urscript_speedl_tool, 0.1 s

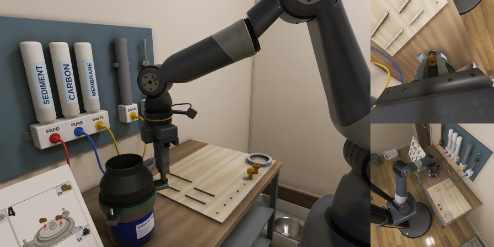R -70 280 539, 0 100 1, 50 0 -87, 24. Base. Camera 457, -1 29 96, 100 4 0

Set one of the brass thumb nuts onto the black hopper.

speedl(in_tool([-0.002, -0.011, 0.001, 0.08, 0.01, 1.92]), a=5)
rq_move(254)
set_base([0.000, 0.000, 0.00])
